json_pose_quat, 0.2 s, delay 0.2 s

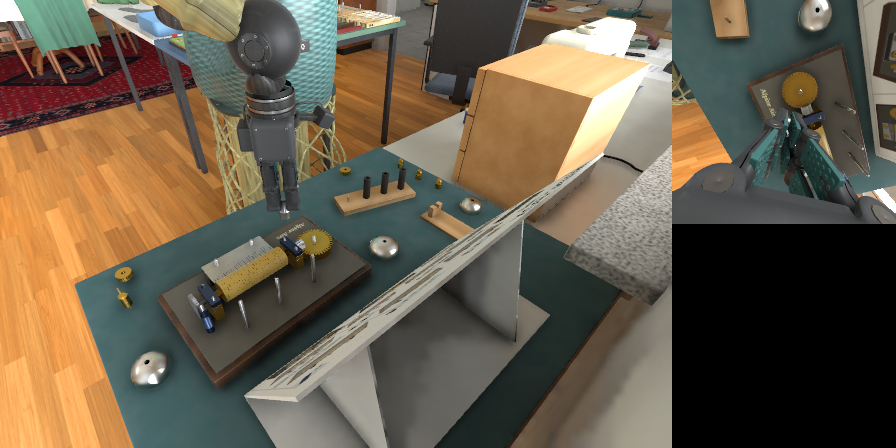R 623 -218 127, -1 0 -100, 91 -41 -1, 4. Base. Camera 1069 -358 470, -67 35 -65, 47 88 -1
{"arm": {"position": [0.623, -0.218, 0.127], "rotation": [0.002, -0.838, -0.545, 0.004], "gripper": 0.004}, "base": [0.000, 0.000, 0.000]}

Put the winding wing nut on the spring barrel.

{"arm": {"position": [0.653, -0.184, 0.110], "rotation": [0.002, -0.796, -0.605, -0.001], "gripper": 0.000}, "base": [0.000, 0.000, 0.001]}
